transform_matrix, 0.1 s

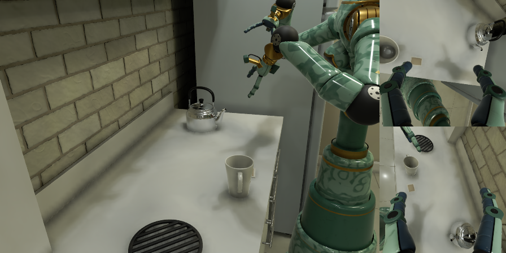R 336 38 429, 42 70 -57, 88 -17 43, 83, tips 0 -50 96, 0 49 97. L 331 235 319, 53 -31 -79, 18 -87 46, 73, tips 0 43 97, 0 -41 97. Camera 199 1107 565, 32 -86 -39, -94 -33 -5
right matrix: -0.204 0.885 0.419 0.336 0.689 -0.174 0.703 0.038 0.695 0.432 -0.574 0.429; gripper: 0.083; thumb: 0.000 -0.050 0.096; index: 0.000 0.049 0.097
left matrix: 0.828 0.183 0.530 0.331 0.388 -0.870 -0.305 0.235 0.405 0.458 -0.791 0.319; gripper: 0.073; thumb: 0.000 0.043 0.097; index: 0.000 -0.041 0.097

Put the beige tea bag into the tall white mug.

right matrix: -0.205 0.884 0.420 0.335 0.688 -0.174 0.704 0.038 0.696 0.433 -0.573 0.429
left matrix: 0.792 0.043 0.609 0.350 0.299 -0.897 -0.325 0.227 0.532 0.440 -0.723 0.258; gripper: 0.058; thumb: 0.000 0.033 0.098; index: 0.000 -0.027 0.098
